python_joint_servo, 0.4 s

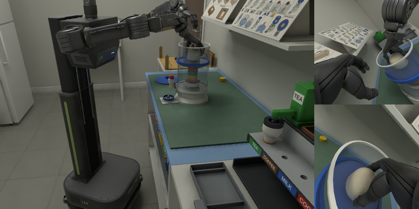R joints 102 -15 -93 62 69 -73 67, 539 220 281, 0 1 -100, 97 26 0, 72, tips 11 0 105, 20 86 105, 5 82 105, -8 33 52, -17 33 47. L joints -10 88 35 106 112 -58 -17, 482 380 393, 31 -20 -93, -78 50 -37, 48, tips 13 -9 104, 20 -69 105, 5 -70 105, -9 -34 56, -18 -33 50. Torso joints 739. Base. Camera 814 -1079 603, -32 84 -43, 94 35 -1
right.servo_j([1.772, -0.269, -1.630, 1.080, 1.205, -1.268, 1.178])
right.gripper.move(0.072)
right.move_thumb(0.011, 0.000, 0.105)
right.move_index(0.020, 0.086, 0.105)
right.move_middle(0.005, 0.082, 0.105)
right.move_ring(-0.008, 0.033, 0.052)
right.move_little(-0.017, 0.033, 0.047)
left.servo_j([-0.173, 1.534, 0.609, 1.855, 1.946, -1.008, -0.303])
left.gripper.move(0.048)
left.move_thumb(0.013, -0.009, 0.104)
left.move_index(0.020, -0.069, 0.105)
left.move_middle(0.005, -0.070, 0.105)
left.move_ring(-0.009, -0.034, 0.056)
left.move_little(-0.018, -0.033, 0.050)
torso.move(0.739)
base.move(0.000, 0.000, 0.000)

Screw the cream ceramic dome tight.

right.servo_j([1.630, -0.155, -1.449, 1.025, 1.511, -1.041, 0.088])
right.gripper.move(0.075)
right.move_thumb(0.011, -0.003, 0.105)
right.move_index(0.020, 0.087, 0.105)
right.move_middle(0.005, 0.085, 0.105)
right.move_ring(-0.008, 0.033, 0.053)
left.servo_j([-0.173, 1.527, 0.609, 1.856, 1.943, -1.010, -0.305])
torso.move(0.740)
